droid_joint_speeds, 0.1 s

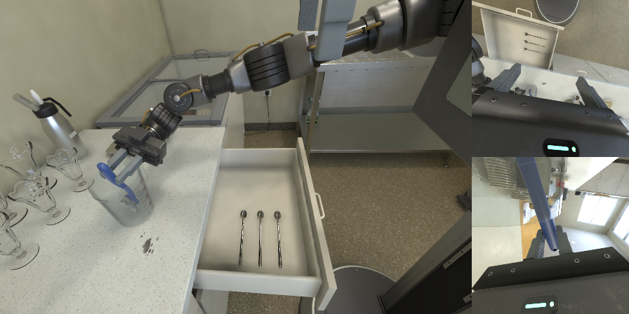R joints 71 8 -71 22 -34 58 20, 754 -27 373, 22 97 -4, -92 19 -35, 24. L joints 156 1 -118 105 -43 57 -158, 387 8 626, 0 0 -100, 0 100 0, 110. Torso joints 822. Camera 443 273 678, 12 -75 -65, -99 -9 -8

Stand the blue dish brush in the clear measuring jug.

[-0.01, 0.01, -0.02, 0.00, 0.02, 0.02, 0.01, 1.00, 0.00, 0.00, 0.00, 0.00, 0.00, 0.00, 0.00, 0.00, 0.000]
